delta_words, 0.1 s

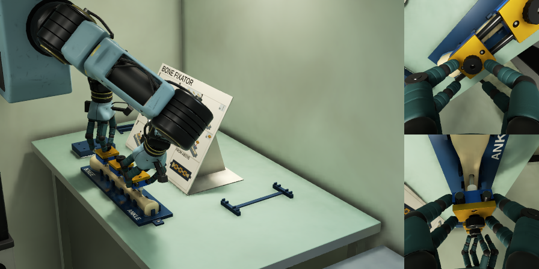R -171 706 1467, -36 80 47, -85 -7 -52, 49, tips 18 -31 131, 19 34 131, -19 29 131, -19 -29 131. L -294 680 1631, -8 100 1, -20 -1 -98, 33, tips 19 24 131, 19 -25 131, -19 -24 131, -19 24 131. Base. Camera 795, 0 37 93, 100 0 0

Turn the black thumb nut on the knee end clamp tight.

R down 1 tipaway 0 close 15t500502500i499494499m499501500r500501500 L right 1 near 11 ccw 37 open 1t500500500i500499500m500500500r500500500 B500500500
